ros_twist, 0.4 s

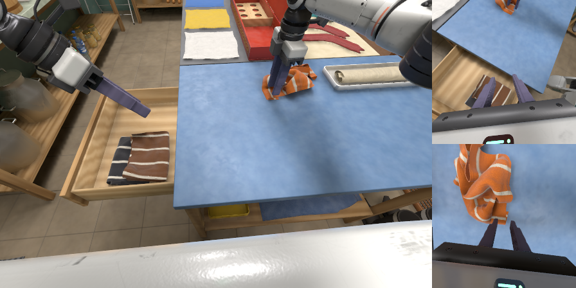R 628 -251 849, -1 0 -100, -100 -6 1, 36. L 474 154 941, 13 -48 -87, -78 -59 21, 48. Base. Head -5 56. Camera 141 -6 1249, 56 -5 -83, -9 -100 0

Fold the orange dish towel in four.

right_twist: {linear: {x: 0.003, y: 0.000, z: -0.029}, angular: {x: 0.01, y: 0.04, z: -0.05}}
right_gripper: {position: 0.036}
left_twist: {linear: {x: 0.000, y: 0.000, z: 0.000}, angular: {x: 0.00, y: 0.00, z: 0.00}}
left_gripper: {position: 0.048}
cmd_vel: {linear: {x: 0.000, y: 0.000}, angular: {z: 0.000}}
head: {pan: 0.00, tilt: 0.00}
